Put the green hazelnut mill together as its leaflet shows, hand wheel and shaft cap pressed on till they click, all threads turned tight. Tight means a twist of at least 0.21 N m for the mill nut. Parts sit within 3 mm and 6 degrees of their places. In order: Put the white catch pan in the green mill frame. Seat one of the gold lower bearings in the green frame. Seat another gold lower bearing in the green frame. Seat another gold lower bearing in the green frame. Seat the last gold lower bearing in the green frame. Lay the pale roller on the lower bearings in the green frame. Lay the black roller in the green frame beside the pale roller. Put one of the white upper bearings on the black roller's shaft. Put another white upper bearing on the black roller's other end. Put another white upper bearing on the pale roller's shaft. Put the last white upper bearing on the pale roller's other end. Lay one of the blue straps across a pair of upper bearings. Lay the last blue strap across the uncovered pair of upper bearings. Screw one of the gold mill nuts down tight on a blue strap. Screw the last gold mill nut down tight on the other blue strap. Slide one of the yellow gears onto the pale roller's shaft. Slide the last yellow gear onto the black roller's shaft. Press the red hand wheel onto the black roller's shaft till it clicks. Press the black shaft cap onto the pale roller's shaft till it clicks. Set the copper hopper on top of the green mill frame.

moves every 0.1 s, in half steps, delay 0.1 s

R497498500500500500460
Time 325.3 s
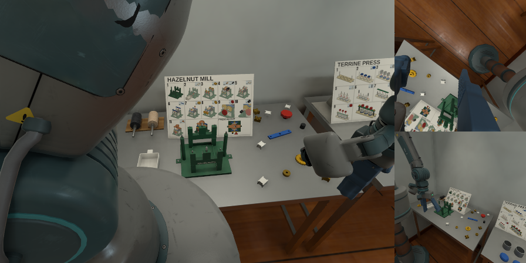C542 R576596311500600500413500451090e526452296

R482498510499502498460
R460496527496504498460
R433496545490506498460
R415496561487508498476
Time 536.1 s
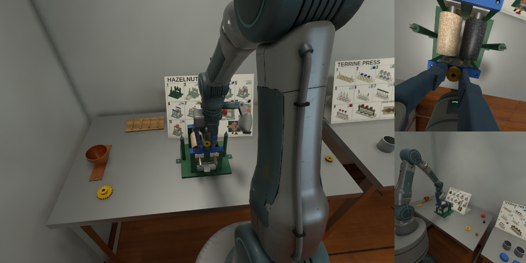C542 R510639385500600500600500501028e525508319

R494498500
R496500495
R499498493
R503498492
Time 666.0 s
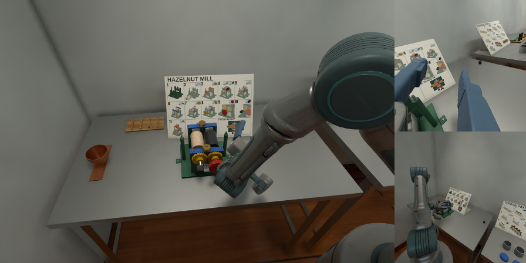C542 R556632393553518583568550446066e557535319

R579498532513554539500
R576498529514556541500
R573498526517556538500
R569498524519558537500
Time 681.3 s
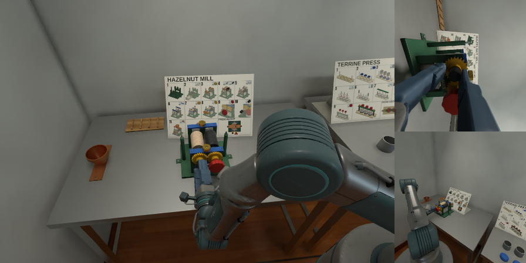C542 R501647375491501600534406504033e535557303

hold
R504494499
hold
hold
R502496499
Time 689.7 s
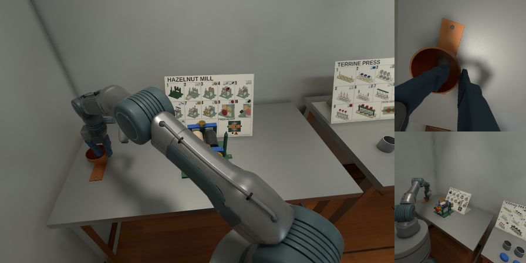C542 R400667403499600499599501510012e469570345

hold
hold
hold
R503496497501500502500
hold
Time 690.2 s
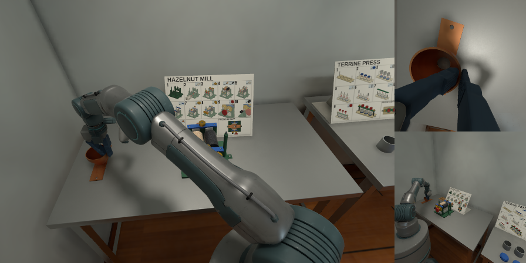C542 R400667403499600499599501510005e469570345

hold
hold
R516474497500506500500
R536452495500514500500
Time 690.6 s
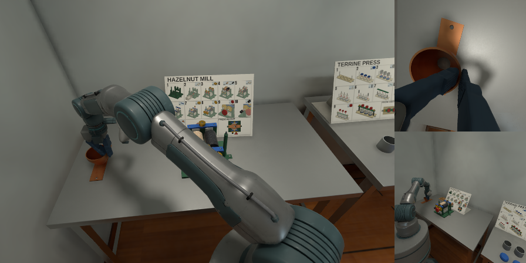C542 R401666403499600499600501509005e470568345

R564438494501526502500
R589440489500536500500
R601440488500542500500
R601440488499544498500
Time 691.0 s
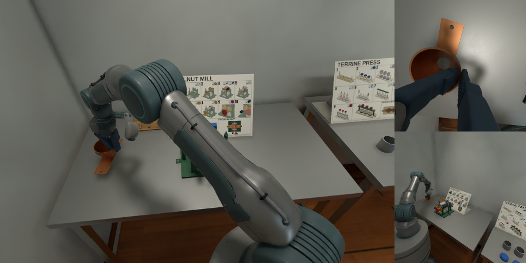C542 R414656402498600500599502489005e477553343

R601442488499544498500
R601442488499542498500
R601442488499542498500
R601442488499542498500
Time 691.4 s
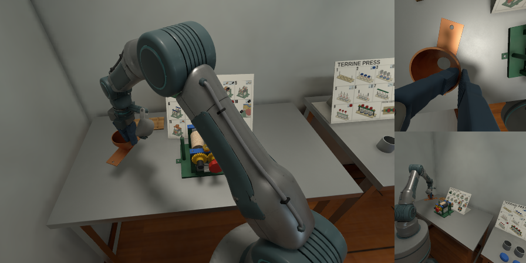C542 R435645400499600501591501459005e491535339

R601442488499542498500
R601442488499542498500
R603442490499544498500
R603444490499544498500
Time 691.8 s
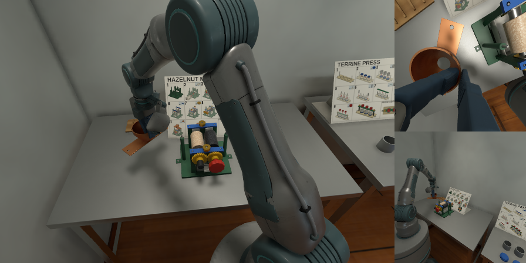C542 R456633397499600500574501433005e505522333

R604450488500544497500
R607458488500544497500
R610472489500546500500
R613482489500548500500
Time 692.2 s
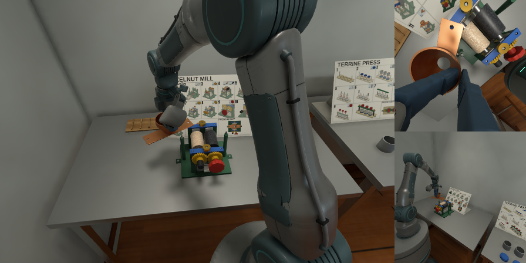C542 R478625395500600500549500413005e518513325

R611490487499548498500
R606494487500544497500
R583500491500534497500
R556504494502522499500
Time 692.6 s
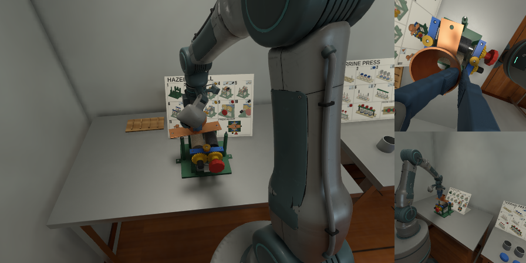C542 R500624393500600500518500402005e529509319

R527502497500512500500
hold
hold
hold
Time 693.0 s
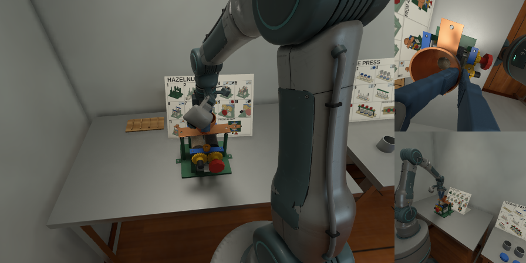C542 R505624393500600499510499401005e531508318

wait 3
R500498500
hold
R500496497502500499500
R500496497
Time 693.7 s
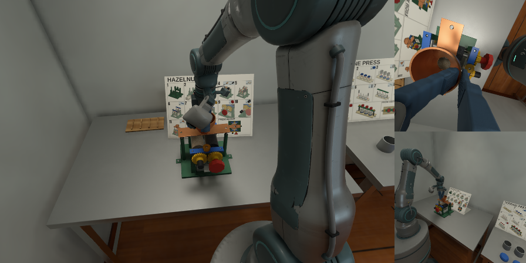C542 R505625393500600499510499401005e531508318

hold
hold
hold
hold
hold
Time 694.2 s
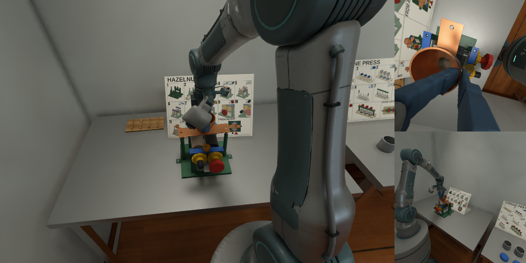C542 R505625393501600500510500401005e531508318

hold
R505500493500502503500
R506504492500504503500
R505508493
R503508497
R502510499
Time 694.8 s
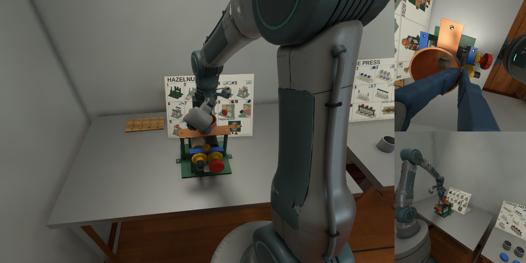C542 R505626392500600499509499400005e531508318

R502508499501500502500
R500504497
hold
hold
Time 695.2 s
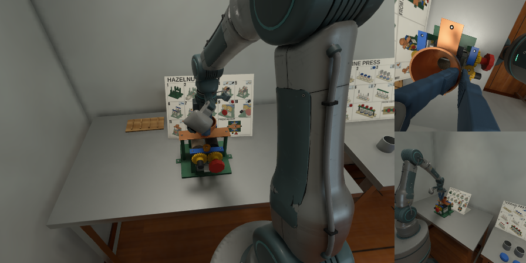C542 R505628392499600499509500400005e531508319

hold
R502502499
R502508499
R503508497
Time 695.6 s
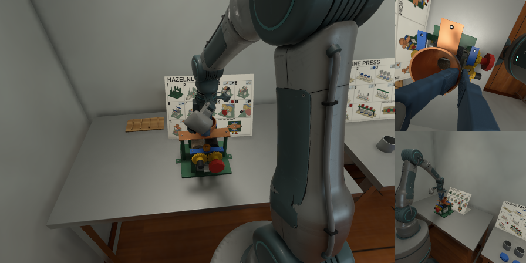C542 R505630392499600499509500400005e531509320

R503504497
hold
R502498499
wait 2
R502498499500500500518
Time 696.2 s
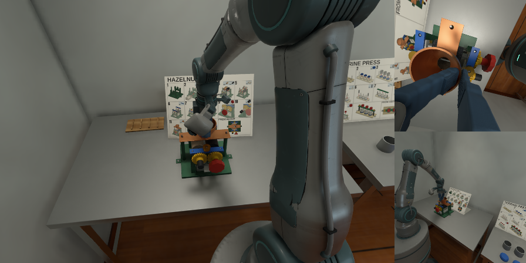C542 R505631392499600499509500400005e531509320

hold
hold
hold
hold
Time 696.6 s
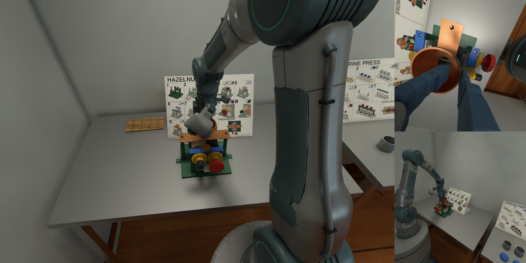C542 R506631392499600499509499400024e531509321

R500498497
hold
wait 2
R502476496500500500526
R502454493
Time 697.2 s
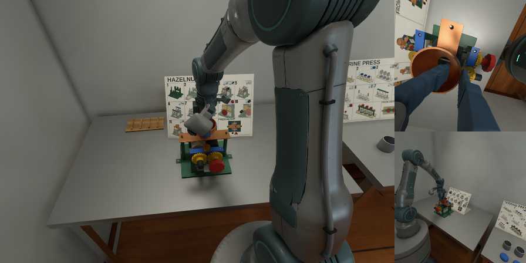C542 R505631392499600499509499400024e531509321

R502434485
R503428476
R504428465
R506438458
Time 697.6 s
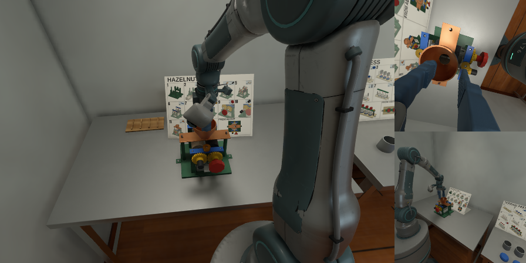C542 R506617389499600500508500400050e534505309

R504452462
R503468473
R502482485
hold
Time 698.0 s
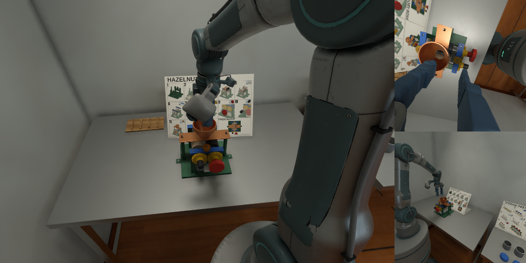C542 R506609382499600500509500400050e537503302

hold
hold
hold
hold
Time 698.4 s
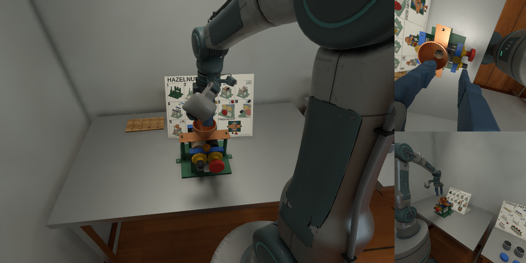C542 R506608382499600499509499400050e537503302

hold
hold
hold
hold
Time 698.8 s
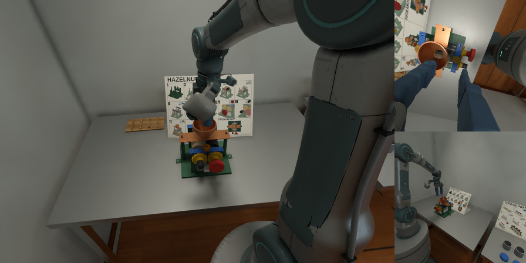C542 R506608382499600499508499400050e537503302

hold
hold
hold
hold
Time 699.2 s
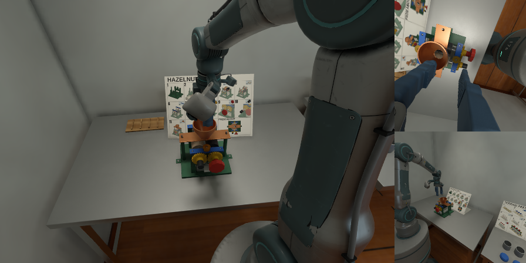C542 R506608382499600499508499400050e537503302

done
